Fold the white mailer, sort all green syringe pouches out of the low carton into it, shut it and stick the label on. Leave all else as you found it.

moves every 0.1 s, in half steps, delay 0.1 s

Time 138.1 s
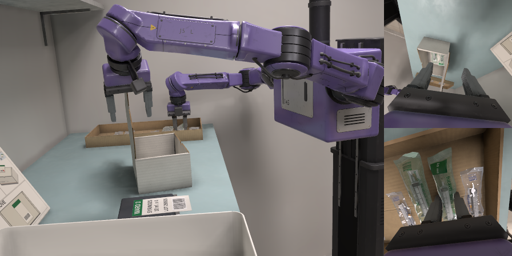C513 R480595655500600510600500498031e558545678 L460539470492586550402503479070e546508451

hold
R500500500502500500497
hold
R500500500500500500497
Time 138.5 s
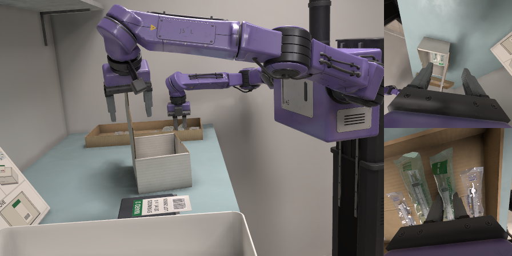C513 R480595655500599510600500498026e558545678 L460539470492586550402503479070e546508451

hold
R500500500500500500497
hold
R500500500500500500497
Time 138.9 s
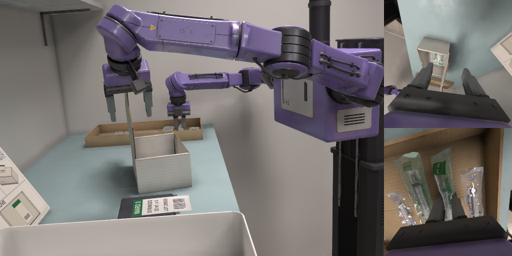C513 R480595655500599510600500498020e558545678 L460539470492586550402503479070e546508451

hold
R500500500500500500497
hold
R500500500500500500497
